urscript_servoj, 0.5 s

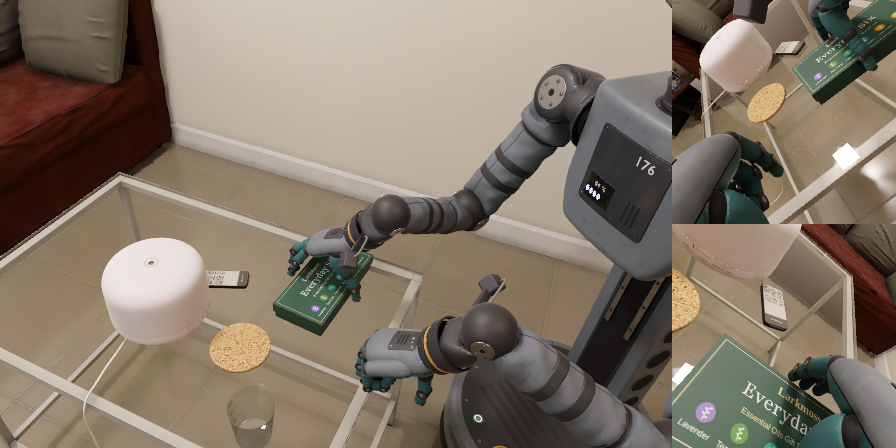R joints 18 13 -18 106 -17 -103 59, 460 -223 26, 0 0 -100, 65 -76 0, 96, tips 15 -19 119, 21 113 121, 4 113 121, -13 114 118, -28 111 98. L joints 37 24 -36 105 47 -81 -3, 456 41 81, 0 0 -100, -66 76 0, 52, tips 15 -1 124, 15 -92 125, 6 -44 74, -10 -40 67, -21 -39 60. Torso joints 450. Camera 711 427 739, -30 -71 -63, -94 35 4
servoj([0.3221, 0.2234, -0.3096, 1.8486, -0.2894, -1.7973, 1.0329]) # right
rq_move(0) # right
set_thumb([0.015, -0.019, 0.119]) # right
set_index([0.021, 0.113, 0.121]) # right
set_middle([0.004, 0.113, 0.121]) # right
set_ring([-0.013, 0.114, 0.118]) # right
set_little([-0.028, 0.111, 0.098]) # right
servoj([0.6411, 0.4200, -0.6274, 1.8352, 0.8178, -1.4177, -0.0600]) # left
rq_move(117) # left
set_thumb([0.015, -0.001, 0.124]) # left
set_index([0.015, -0.092, 0.125]) # left
set_middle([0.006, -0.044, 0.074]) # left
set_ring([-0.010, -0.040, 0.067]) # left
set_little([-0.021, -0.039, 0.060]) # left
set_torso([0.450])

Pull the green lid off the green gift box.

servoj([0.3228, 0.2224, -0.3105, 1.8501, -0.2904, -1.7997, 1.0329]) # right
rq_move(37) # right
set_thumb([0.015, -0.008, 0.124]) # right
set_index([0.021, 0.102, 0.124]) # right
set_middle([0.004, 0.095, 0.125]) # right
set_ring([-0.013, 0.096, 0.121]) # right
set_little([-0.027, 0.096, 0.107]) # right
set_index([0.015, -0.093, 0.125]) # left
set_middle([0.006, -0.043, 0.074]) # left
set_ring([-0.010, -0.040, 0.066]) # left
